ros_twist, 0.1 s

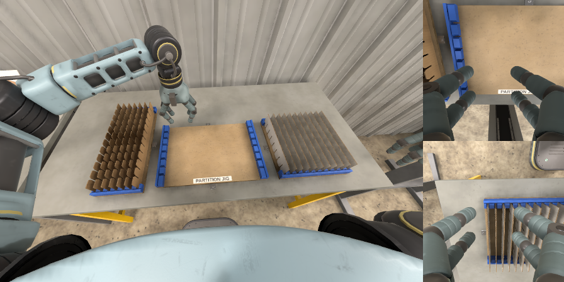R 268 -568 235, -1 0 -100, 0 100 0, 45, tips 19 -29 131, 19 33 131, -19 33 131, -19 -33 131. L 478 76 215, 0 0 -100, 0 -100 0, 44, tips 19 28 131, 19 -32 131, -19 -32 131, -19 32 131. Base. Head -4 57. Camera 122 -7 593, 54 -4 -84, -7 -100 0

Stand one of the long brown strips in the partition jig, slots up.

right_twist: {linear: {x: 0.068, y: 0.133, z: -0.024}, angular: {x: 0.00, y: 0.00, z: 0.00}}
right_gripper: {position: 0.024}
right_thumb: {thumb_x: 0.000, thumb_y: 0.041, thumb_z: 0.000}
right_index: {index_x: 0.000, index_y: -0.038, index_z: 0.000}
right_middle: {middle_x: 0.000, middle_y: -0.038, middle_z: 0.000}
right_ring: {ring_x: 0.000, ring_y: 0.036, ring_z: 0.000}
left_twist: {linear: {x: 0.020, y: 0.138, z: -0.073}, angular: {x: 0.00, y: 0.00, z: 0.00}}
left_gripper: {position: 0.023}
left_thumb: {thumb_x: 0.000, thumb_y: -0.036, thumb_z: 0.000}
left_index: {index_x: 0.000, index_y: 0.037, index_z: 0.001}
left_middle: {middle_x: 0.000, middle_y: 0.037, middle_z: 0.001}
left_ring: {ring_x: 0.000, ring_y: -0.037, ring_z: 0.000}
cmd_vel: {linear: {x: 0.000, y: 0.000}, angular: {z: 0.00}}
head: {pan: 0.00, tilt: 0.00}
